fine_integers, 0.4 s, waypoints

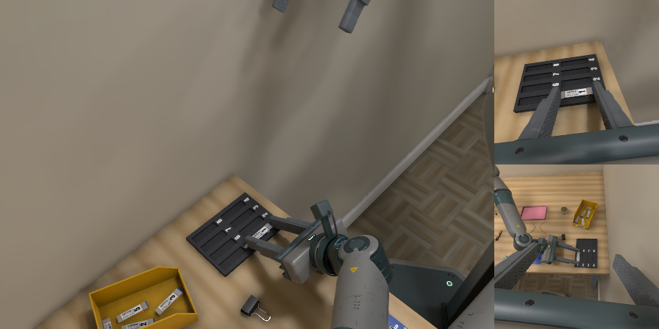R 457 -20 423, 29 62 -73, 77 -60 -20, 128. L 499 132 26, 66 -48 -57, -59 -81 1, 56. Camera 438 650 835, 12 -64 -76, -98 -18 0
45737,-2001,42340,-23302,-10297,-7540,12800,49918,13239,2600,24325,-7832,12610,5600

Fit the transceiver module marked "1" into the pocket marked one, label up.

45724,-1995,42344,-23295,-10298,-7555,12800,49852,13188,2612,24327,-7832,12607,7873
